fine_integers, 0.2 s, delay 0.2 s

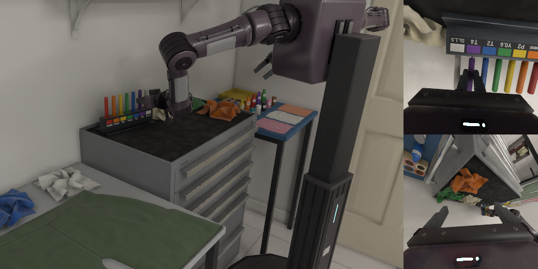R 404 -189 1158, 35 66 -67, -88 47 0, 110. L 581 355 1067, 97 9 -24, -10 100 0, 13. Base. Camera -652 1168 1545, 67 -64 -39, -67 -74 7
40362,-18867,115846,-12138,20313,5420,11000,58052,35546,106675,-886,18122,682,1285,0,0,0

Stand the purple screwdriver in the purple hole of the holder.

40391,-18873,115836,-12131,20310,5431,11000,58063,35514,106447,-885,18125,682,0,-13,-5,0
